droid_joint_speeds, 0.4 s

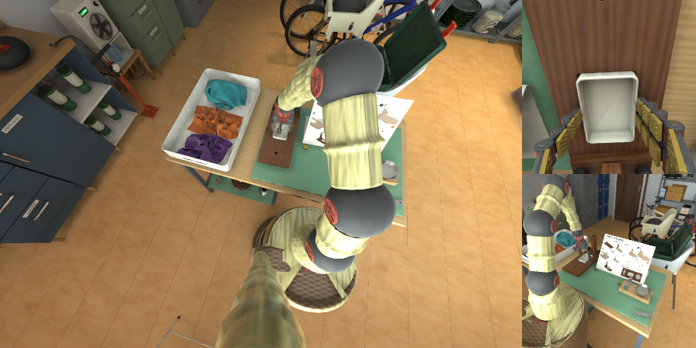R joints -16 21 31 96 -20 19 42, 626 139 868, 27 -4 -96, 14 99 0, 79. Torso joints 216. Base. Camera 33 199 1681, 36 3 -93, 9 -100 0

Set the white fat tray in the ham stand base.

[0.00, 0.00, 0.00, 0.00, 0.00, 0.00, 0.00, 0.29, 0.000, 0.000, 0.000, 0.000]
